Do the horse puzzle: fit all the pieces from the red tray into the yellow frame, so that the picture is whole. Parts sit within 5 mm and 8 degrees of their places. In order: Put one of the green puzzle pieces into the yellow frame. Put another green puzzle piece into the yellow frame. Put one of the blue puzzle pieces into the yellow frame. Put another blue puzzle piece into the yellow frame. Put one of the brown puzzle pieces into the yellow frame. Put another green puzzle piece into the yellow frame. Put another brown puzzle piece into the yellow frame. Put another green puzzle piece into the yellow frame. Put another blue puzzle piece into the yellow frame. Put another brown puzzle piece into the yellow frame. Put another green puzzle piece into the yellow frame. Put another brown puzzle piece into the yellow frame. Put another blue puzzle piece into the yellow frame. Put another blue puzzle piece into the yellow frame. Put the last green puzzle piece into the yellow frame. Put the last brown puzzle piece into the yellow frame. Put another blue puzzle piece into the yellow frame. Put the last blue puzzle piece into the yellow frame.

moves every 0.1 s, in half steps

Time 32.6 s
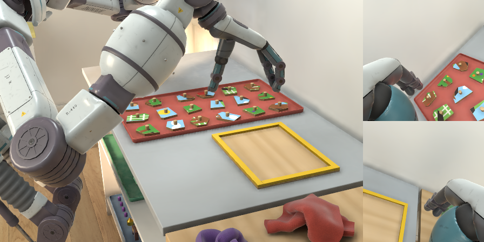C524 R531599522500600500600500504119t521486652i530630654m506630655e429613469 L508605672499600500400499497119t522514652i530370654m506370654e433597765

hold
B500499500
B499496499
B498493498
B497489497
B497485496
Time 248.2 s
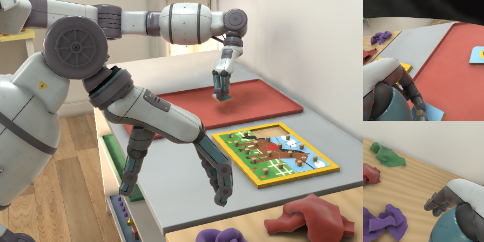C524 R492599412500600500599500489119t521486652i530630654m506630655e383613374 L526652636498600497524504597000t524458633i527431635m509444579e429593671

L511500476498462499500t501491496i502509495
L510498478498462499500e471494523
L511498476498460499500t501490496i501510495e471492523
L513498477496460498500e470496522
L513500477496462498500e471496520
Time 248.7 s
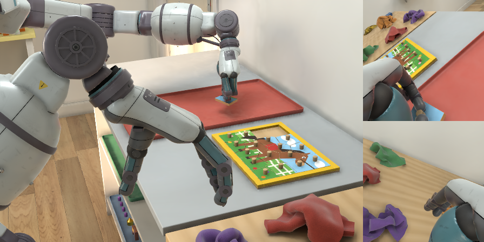C524 R492599412500600500599500489119t521486652i530630654m506630655e383613374 L529652629499600495488505599000t524457633i527431635m509444579e422593676

L510500478498462499500
L511498476498462499500
L511498476497462501500
L511500476497460501500
L511500476498460499500
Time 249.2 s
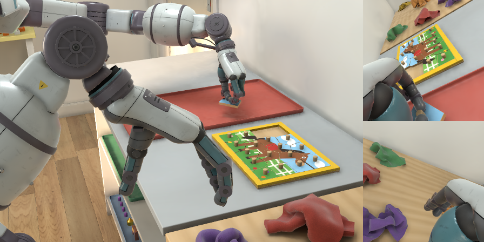C524 R492599412500600500599500489119t521486652i530630654m506630655e383613374 L532653623499600494453505588000t524457633i527431635m509444579e416592680

L511500476498462499500
L511498476498462499500
L511500476498462499500
L511500476498462499500
L511498476500462500500
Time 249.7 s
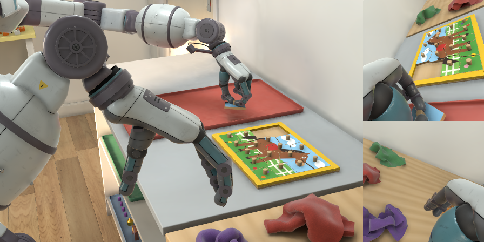C524 R492599412500600500599500489119t521486652i530630654m506630655e383613374 L535653617500600493428505569000t524457633i527431635m509444579e413590682

L511498476500462500500e501490503
L511500476499462502500
L511500476499462502500
L514500475500462500500
L514500475500460500500
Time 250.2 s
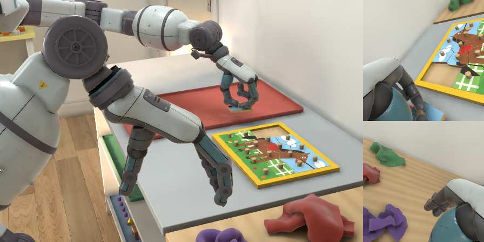C524 R492599412500600500599500489119t521486652i530630654m506630655e383613374 L538653610501600493407503535000t524457633i527431635m509444579e415590681

L512500475499462502500
L511498476501462503500
L511498476501462503500
L511500476502462501500
L511502476501462503500
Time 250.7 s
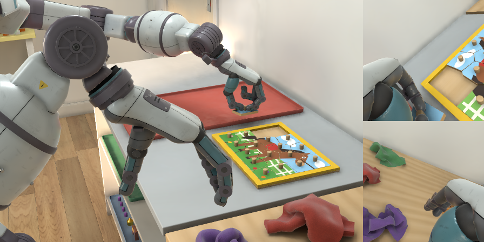C524 R492599412500600500599500489119t521486652i530630654m506630655e383613374 L542652604501600493400501500000t524457633i527431635m509444579e420595676

L510502474501462503500e535518469
L512500475501462503500
L511500476503462504500
L511500476503462504500
L512500475503462504500
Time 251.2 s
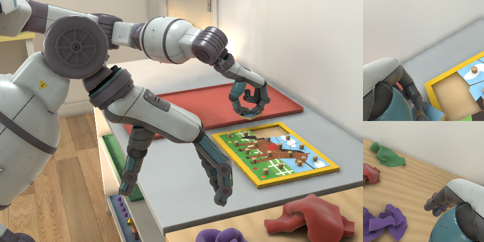C524 R492599412500600500599500489119t521486652i530630654m506630655e383613374 L544652598501600493406499465000t524457633i527431635m509444579e429601667

L512502475502462505500
L512502475500462504500
L511502476502462505500
L511502476502462505500e543514446
L510502474502462505500e543510446
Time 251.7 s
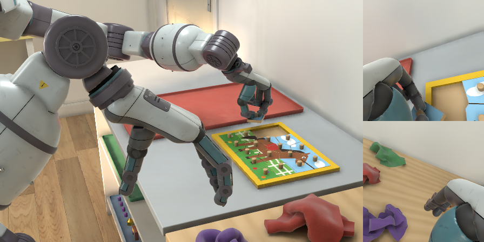C524 R492599412500600500599500489119t521486652i530630654m506630655e383612374 L547653592500600492423495437000t524457633i527431635m509444579e440607654

L511504476502462505500e543512444
L511510476502462505500e540514440
L511512476502464505500
L508520482503472504500
L505526487503480504500
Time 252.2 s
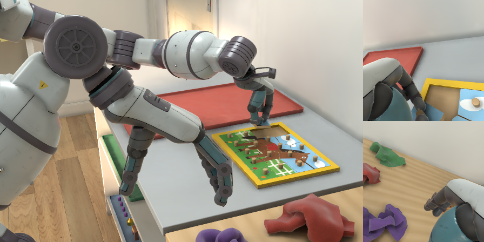C524 R492599412500600500599500489119t521486652i530630654m506630655e383612374 L551655586500600492451493413000t524457633i527431635m509444579e449611640

L501518494
Lt502493498i501507497m500500499
Lt502496499i501504498
L498500499
hold
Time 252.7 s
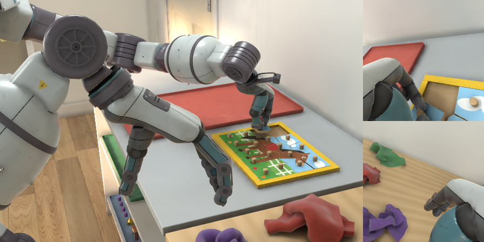C524 R492599412500600500599500489119t521486652i530630654m506630655e383613374 L551657585499600493455493411000t524458633i527431636m509444578e450612637

hold
L500504500
L500506500498502499500
L500510500
L499510502
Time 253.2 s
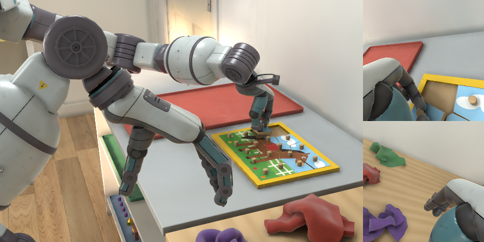C524 R492599412500600500599500489119t521486652i530630654m506630655e383613374 L551659585499600492454493412000t524458633i527431636m509444578e449612638

L500512500
L502510501
L501506503
L499502506
L498502504504500500500
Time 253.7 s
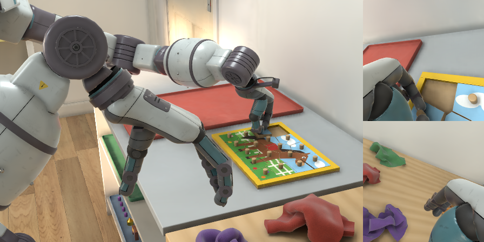C524 R492599412500600500599500489119t521486652i530630654m506630655e383613374 L551661585499600492454493412000t524458633i527431636m509444578e448613638

L498504499510500499500
L499506497513500498500
L499506497515500497500
L497504496513500498500
L495504497
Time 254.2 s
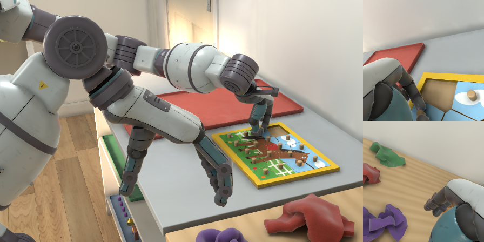C524 R492599412500600500599500489119t521486652i530630654m506630655e383613374 L550662585501600502454502411000t525458633i528431636m509444578e450613635

L496502498
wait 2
Lt501496499i501504499
Lt500499500i500501500
Lt500501500i500499500
hold
L500498500t500501500i500499500
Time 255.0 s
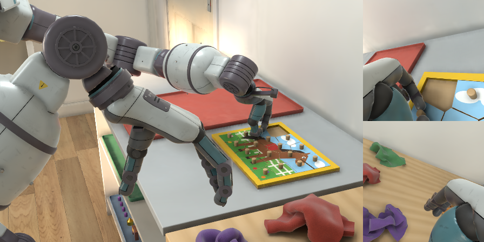C524 R492599412500600500599500489119t521486652i530630654m506630655e383613374 L550662585501600503454504411002t524459634i528429636m509444578e450613635

L500492500t500501500i500499500
L500482500t500503500i499497500e505488503
L497472501t500508501i498491499m500501504e506484506
L487464507t500505499m500502508e498486515
L472462517t500502500i499495500m500501510e488488530
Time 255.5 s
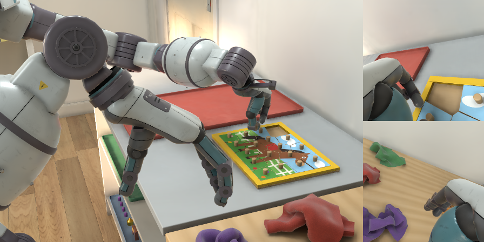C524 R492599412500600500599500489119t521486652i530630654m506630655e383612374 L548655586501600504454504411012t524465634i526421635m509446584e450611637

L449472534500502500500t500498499m500501509e468492553
L426486548m500500507e449496572
L412496556499502502500t500498500e437496582
L408498559499504502500t500499500e430490585
L406500558499504502500e427486583
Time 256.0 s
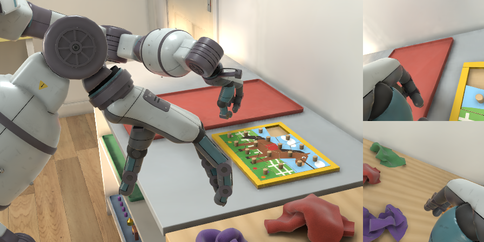C524 R492599412500600500599500489119t521486652i530630654m506630655e383613374 L527652600502600504451504413009t524463633i526421636m509446592e436609656

L406500558499504502500e424478579
L406502558e421472577
L407500561499504502500e418466574
L405502560e418454574
L408500559498504504500
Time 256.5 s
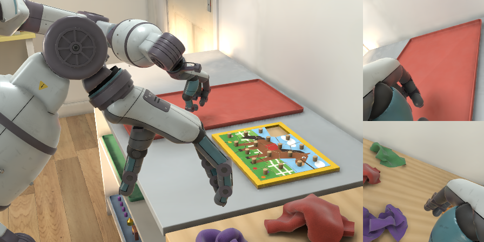C524 R492599412500600500599500489119t521486652i530630654m506630655e383613374 L502653615503600503448504415009t524463633i526421636m509446592e415600677

L409500557498504504500
L410500555499504502500
L419502551
L433502543499502502500
L450504532
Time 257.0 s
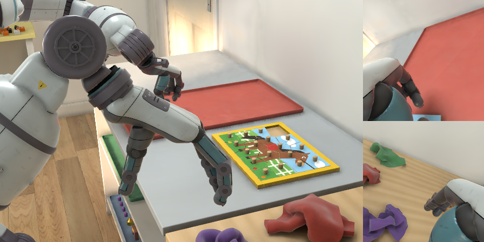C524 R492599412500600500599500489119t521486652i530630654m506630655e383613374 L480653629502600502445503416009t524463633i526421636m509446592e394582692

L466508520499502502500
L483508511
L495502504
hold
hold
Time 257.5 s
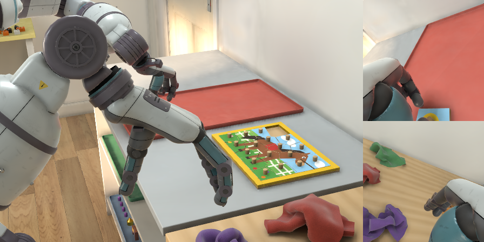C524 R492599412500600500599500489119t521486652i530630654m506630655e383613374 L477654631501600502445502417009t524463633i526421636m509446592e389576694

L500516500
L499530502
L499536502
L500532500
L500524500
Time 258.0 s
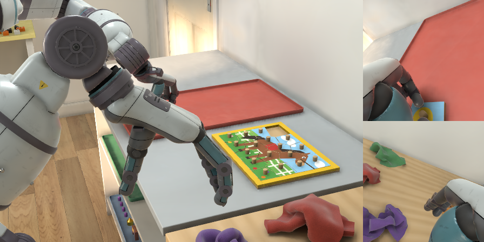C524 R492599412500600500599500489119t521486652i530630654m506630655e383613374 L477661631501600502445502417009t524463633i526421636m509446592e390579694

L500518500502500501500
L500510500
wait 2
Lt500498500i500503500
L498502499500498500500t500496500i501505500
hold
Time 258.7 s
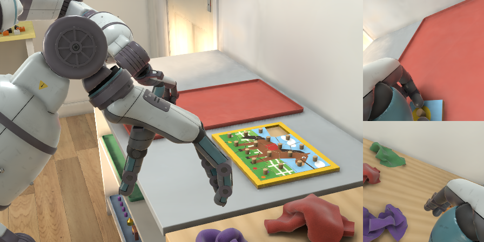C524 R492599412500600500599500489119t521486652i530630654m506630655e383613374 L477663631501600503445503416006t524461633i526423635m509446592e390581693

Lt500497500i501505500
L500502500t500497500i500504500
Li500504500
Lt500497500i500499500
Lt500500499i500501499
Lt501496498i501505498m500500498
Lt501493496i502509496m500501496
L500494500
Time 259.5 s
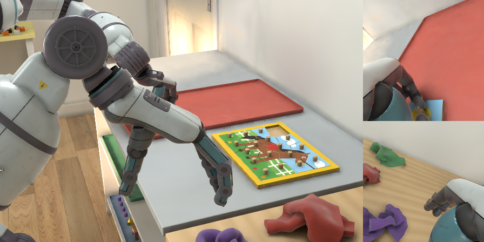C524 R492599412500600500599500489119t521486652i530630654m506630655e383613374 L477663631501600503446503416000t524457632i528429634m509446590e390581693

L500486500t501491497i501508497m500500496
L500476500m500500496
L503468499i501508497m500500496
L505464498m500500496
L509468496e506486501
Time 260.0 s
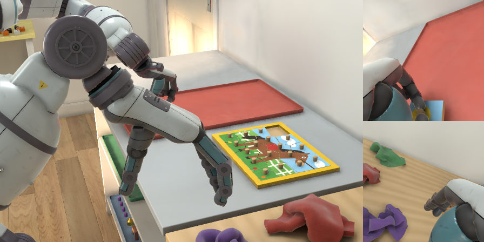C524 R492599412500600500599500489119t521486652i530630654m506630655e383613374 L477655631501600503446503416000t524456633i527429635m509446584e390579694

L508482498m500500496e507492499
L503494499
hold
Lm500499498
L504500497
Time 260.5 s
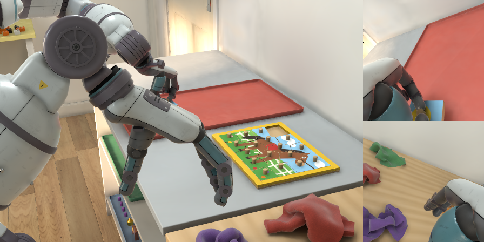C524 R492599412500600500599500489119t521486652i530630654m506630655e383613374 L478654630501600503446503416000t524456633i528430635m509446580e391578693

L516496491
L534490484499502502500m500498499
L557492472
L574498461497502501500
L589502455497504501500
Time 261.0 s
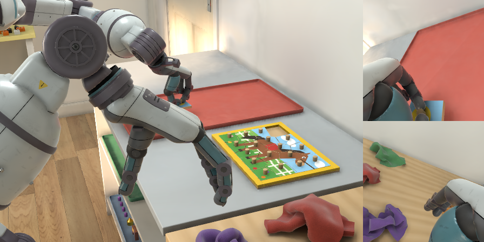C524 R492599412500600500599500489119t521486652i530630654m506630655e383613374 L490652624500600501445501417000t524456633i528430635m509444578e400588688

L595500452499504502500e574564449
L596500450497504501500e577554444
L596500450497504501500e576546441
L596500450498504499500e575540439
L596500450498504499500e574532436
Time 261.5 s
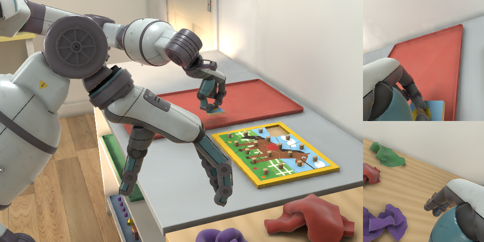C524 R492599412500600500599500489119t521486652i530630654m506630655e383613374 L518652610497600499441498419000t524456633i528430635m509444578e421602673

L596500450498504499500e572526432
L596500450498504499500e570520431
L596500450498504499500e568514430
L598502451498504499500e567510428
L597500453498504499500e564504426
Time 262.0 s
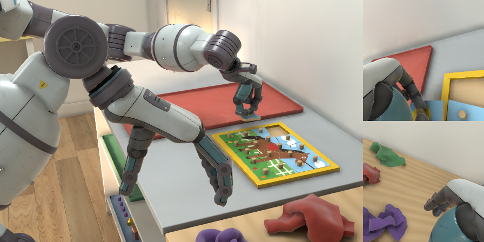C524 R492599412500600500599500489119t521486652i530630654m506630655e383612374 L544653596495600497438495421000t524456633i528430635m509444578e440607653

L591502454498504499500e560500428
L580506458498504499500
L567514466
L544520478499502497500
L521526491
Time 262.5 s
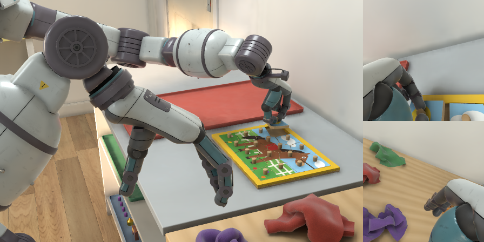C524 R492599412500600500599500489119t521486652i530630654m506630655e383613374 L562656587494600496436493423000t524456633i528430635m509444578e453607636

L507522499
hold
hold
hold
L500502500498500499500
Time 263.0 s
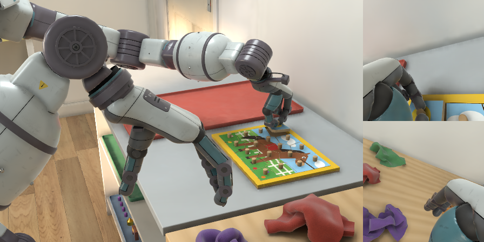C524 R492599412500600500599500489119t521486652i530630654m506630655e383613374 L562658587495600496436493423000t524456633i528430635m509444578e453608635

L500506500
L500508500
L500508500
L500506500
L499506502
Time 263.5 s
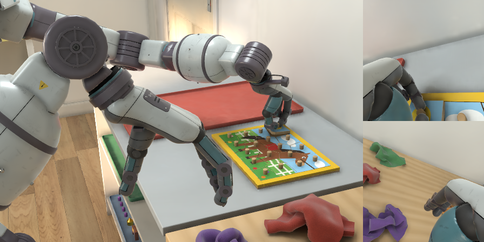C524 R492599412500600500599500489119t521486652i530630654m506630655e383613374 L562659587495600495436493423000t524456633i528430635m509444578e452609635

L500504504
L502502508
L502504505504500497500
L500508500507500492500
L496510498510500490500
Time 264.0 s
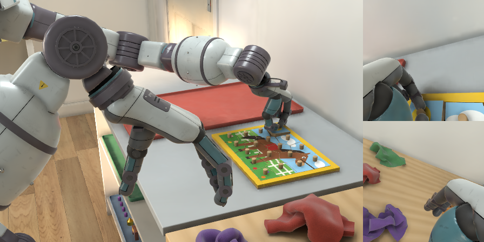C524 R492599412500600500599500489119t521486652i530630654m506630655e383613374 L563661588498600497436497423000t524456633i528430635m509444578e452610636

L496510498512500491500
L499508497508500493500
L499506497
L501502498501500498500e502494501
hold
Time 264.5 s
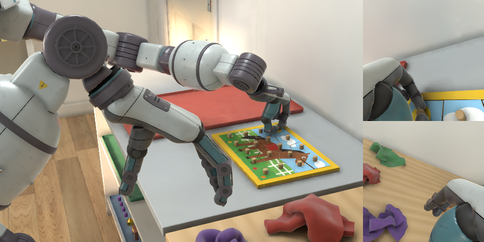C524 R492599412500600500599500489119t521486652i530630654m506630655e383613374 L562662587503600503436505423000t524456633i528430635m509444578e451611636

hold
hold
Lt502494498i501507497
L498500499500498500500t500498499i500502499
Lt500501500i500499500
hold
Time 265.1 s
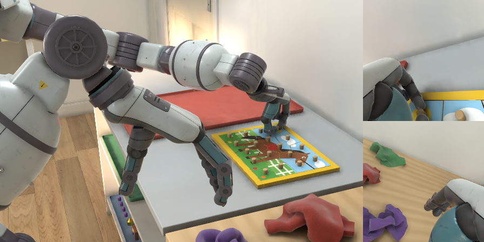C524 R492599412500600500599500489119t521486652i530630654m506630655e383613374 L562662587503600503437505423001t524458633i527428635m509444578e451610635

L500496500t500501500i500499500
L500490500t500501500
L502482501t500503500i500497500
L500472500t500507500i499492500m500501504
L498458499t500511500i498489499m500502509
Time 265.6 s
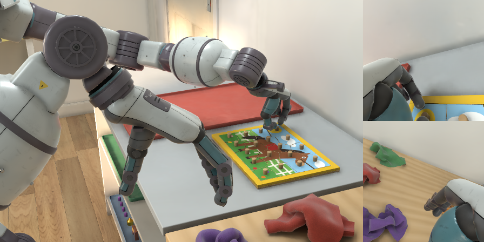C524 R492599412500600500599500489119t521486652i530630654m506630655e383613374 L562657587503600503437505423009t524463633i527423635m509445580e452609636

L496444498t500508502i498491500m500502509
L491426495t500503500i499495500m500501509e511470509
L485410490m500500506e513464509
L473402483e511466509
L463402475m500499502e511470506
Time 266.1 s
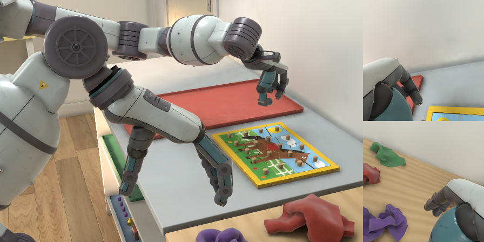C524 R492599412500600500599500489119t521486652i530630654m506630655e383613374 L559638585504600504437505423016t524468633i525416635m509446592e454602639

L453410469e510474503
L446418466e509478500
L441434463498498504500e509480500
L442446461e513446514
L436456458e516402529
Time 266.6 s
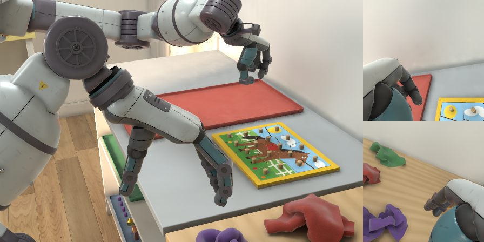C524 R492599412500600500599500489119t521486652i530630654m506630655e383613374 L543617575504600503437505422017t524468633i525416635m509445592e456594641

L425458454e517372532
L414464448e513376521
L411468446498498504500e513390505
L416478449497498505500e512404500
L427486455e510422494
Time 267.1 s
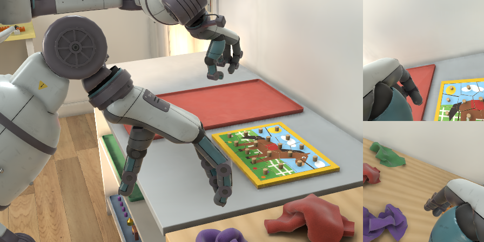C524 R492599412500600500599500489119t521486652i530630654m506630655e383613374 L520609562504600503438505422017t524468633i525416635m509445592e459564646

L441488465e509440489
L459486475e507454488
L475492484e505472491
L489496491e502486496
hold
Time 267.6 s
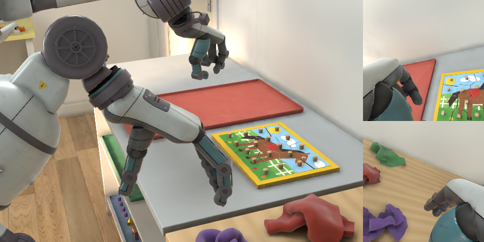C524 R492599412500600500599500489119t521486652i530630654m506630655e383613374 L512607557502600503438503422017t524468633i525416635m509445592e461554644

hold
hold
hold
hold
hold
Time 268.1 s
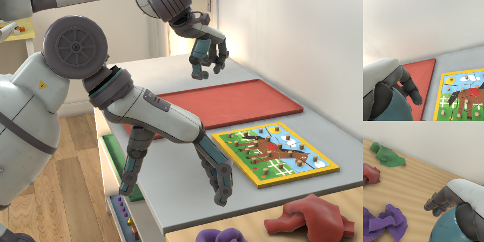C524 R492599412500600500599500489119t521486652i530630654m506630655e383613374 L512607557502600502438503422017t524468633i525416635m509445592e461554644

hold
hold
hold
hold
hold
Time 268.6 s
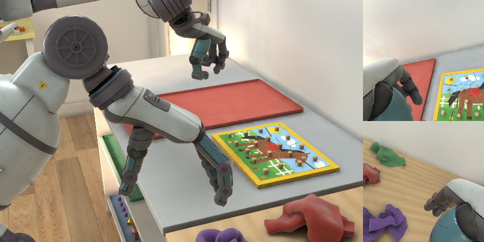C524 R492599412500600500599500489119t521486652i530630654m506630655e383613374 L512607557502600502438503422017t524468633i525416635m509445592e461554644

done
